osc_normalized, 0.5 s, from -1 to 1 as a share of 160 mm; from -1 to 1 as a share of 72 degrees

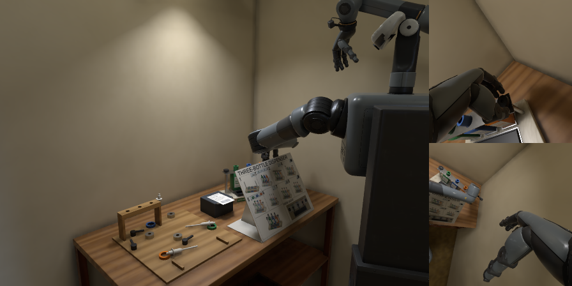R 386 117 691, -7 -39 -92, 89 39 -23, 96, tips 17 -13 122, 29 106 123, 6 107 125, -18 107 121. L 655 440 169, 0 1 -100, -68 -73 -1, 33, tips 17 -22 123, 26 -71 124, 6 -71 125, -13 -40 66. Base. Camera -967 267 653, 93 29 -23, 29 -96 -1

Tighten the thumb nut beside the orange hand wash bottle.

[0.000, 0.000, 0.000, 0.000, 0.000, 0.000, -1.00, 0.000, 0.000, 0.000, 0.000, 0.000, 0.000, 0.000, 0.000, 0.000, 0.000, 0.000, 0.000, -0.005, -0.005, 0.008, 0.002, -0.009, 0.524, 0.32, 0.000, 0.000, 0.000, 0.000, 0.000, 0.000, 0.000, 0.000, 0.000, 0.000, 0.000, 0.000, 0.000, 0.000, 0.000]
